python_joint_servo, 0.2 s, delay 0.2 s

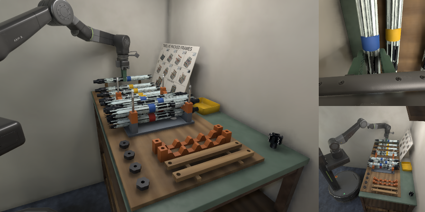R joints 5 75 26 4 76 39, 813 -114 81, 6 6 -100, -70 -71 -8, 31. Torso joints 443. Base. Camera -151 -734 343, 87 34 -37, 37 -93 1
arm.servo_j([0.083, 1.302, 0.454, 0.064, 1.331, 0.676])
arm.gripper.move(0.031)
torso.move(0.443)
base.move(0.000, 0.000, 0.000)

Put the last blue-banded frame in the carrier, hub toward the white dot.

arm.servo_j([0.108, 1.163, 0.458, 0.064, 1.468, 0.660])
arm.gripper.move(0.000)
